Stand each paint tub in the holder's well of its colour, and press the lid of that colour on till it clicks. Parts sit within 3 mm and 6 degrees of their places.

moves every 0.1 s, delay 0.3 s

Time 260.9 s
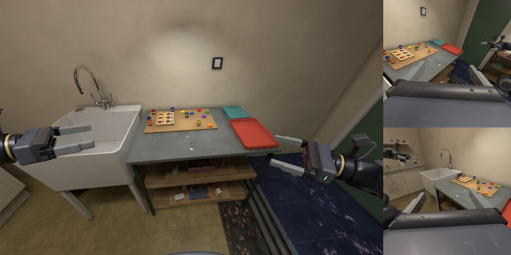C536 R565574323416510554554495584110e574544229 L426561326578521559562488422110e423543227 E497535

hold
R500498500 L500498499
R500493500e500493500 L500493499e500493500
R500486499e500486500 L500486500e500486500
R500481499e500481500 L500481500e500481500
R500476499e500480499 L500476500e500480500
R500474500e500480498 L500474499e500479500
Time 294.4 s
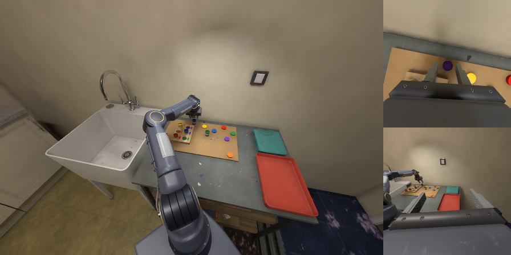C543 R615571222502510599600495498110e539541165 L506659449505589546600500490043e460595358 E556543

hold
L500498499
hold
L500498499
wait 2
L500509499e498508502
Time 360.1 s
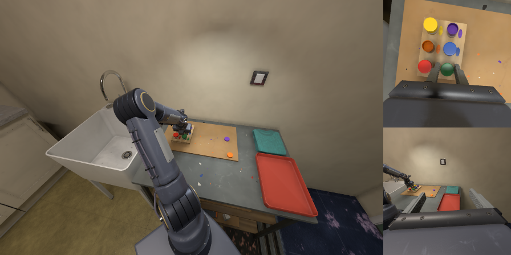C543 R615572223502510599600495498110e539541165 L488660406507591541599500484021e459554329 E556543

L500502499
L500507499
L500512499
L500514499
L500516499
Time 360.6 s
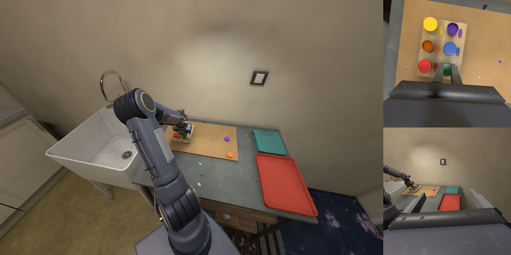C543 R615572223502510599600495498110e539541165 L488661406507591541599500484016e459555330 E556543

L499520499
L499522499
hold
hold
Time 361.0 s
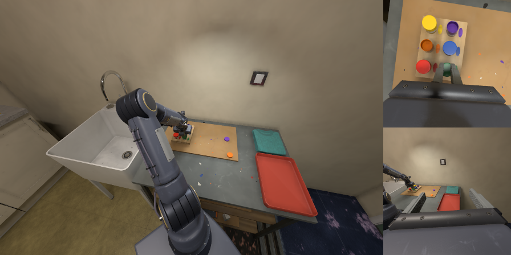C543 R615572223502510599600495498110e540541167 L488662407507590543599501484016e460556332 E556543

hold
L499509498
L501497498496499500535
L512488499498500500500
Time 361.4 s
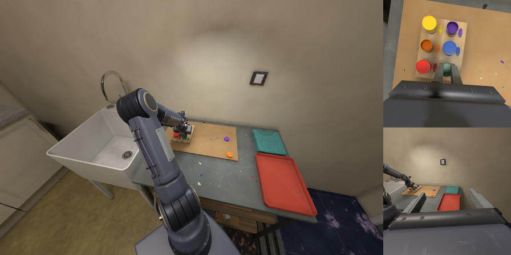C543 R615572223502510599600495498110e539541167 L488662407507590543599501484016e460556332 E556543

L527482500500503500500
L540487499500505500500
L548494500499506500500
L551499501499507500500
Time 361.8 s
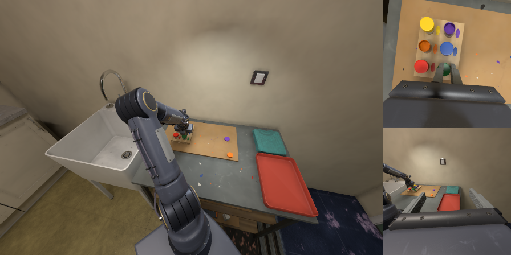C543 R615571223502510599600495498110e539541165 L494658405507591541598500482023e461554329 E556543

L553501500500508500500
L552501499500509500500
L552501500500509500500
L552501500500509499500
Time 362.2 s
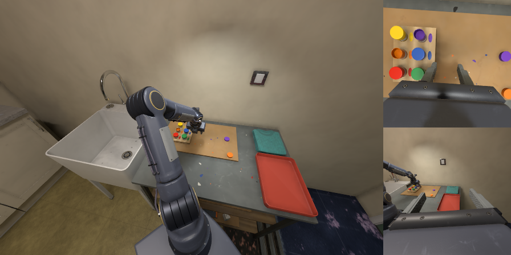C543 R615571222502510599600495498110e539541165 L516657405511591539596500472051e467557336 E556543

L552501500500509499500
L551501499500509500500
L551502499500508500500
L547501500500507500500
